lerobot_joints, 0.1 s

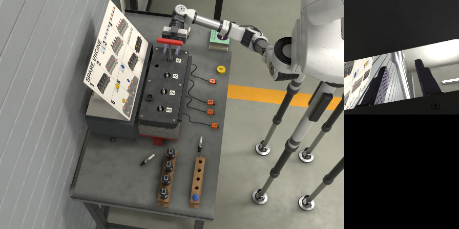R joints 73 56 -67 83 139 -91 104, 719 -104 207, 3 100 -6, -100 3 0, 44. Torso joints 643. Base. Camera 530 1017 1681, 8 -48 -87, -99 -16 0
{"j1.pos": 73.3, "j2.pos": 56.1, "j3.pos": -67.4, "j4.pos": 82.9, "j5.pos": 138.9, "j6.pos": -91.4, "j7.pos": 104.1, "grip.pos": 40, "t1.pos": 642.7, "forward.pos": 0.0, "left.pos": 0.0, "turn_left.pos": 0.0}

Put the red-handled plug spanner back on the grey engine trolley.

{"j1.pos": 73.3, "j2.pos": 56.2, "j3.pos": -67.4, "j4.pos": 82.9, "j5.pos": 138.9, "j6.pos": -91.4, "j7.pos": 104.1, "grip.pos": 3, "t1.pos": 642.7, "forward.pos": 0.0, "left.pos": 0.0, "turn_left.pos": 0.0}
